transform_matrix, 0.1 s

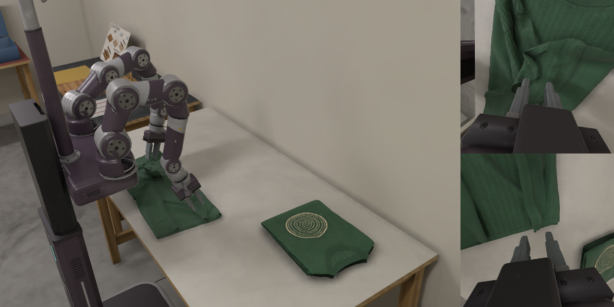R 320 -223 95, 34 -5 -94, 94 -5 35, 30. L 342 255 79, -36 -9 -93, 92 16 -37, 28. Base. Camera -291 -1532 1137, 44 74 -50, 84 -54 -6
right matrix: 0.066 0.937 0.344 0.320 0.997 -0.053 -0.048 -0.223 -0.026 0.346 -0.938 0.095; gripper: 0.030
left matrix: -0.183 0.916 -0.357 0.342 0.983 0.162 -0.087 0.255 -0.022 -0.367 -0.930 0.079; gripper: 0.028
base: 0.000 0.000 0.000

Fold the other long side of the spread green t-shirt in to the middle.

right matrix: 0.066 0.937 0.344 0.320 0.997 -0.053 -0.048 -0.223 -0.027 0.346 -0.938 0.094
left matrix: -0.151 0.891 -0.428 0.342 0.988 0.119 -0.101 0.256 -0.039 -0.438 -0.898 0.068
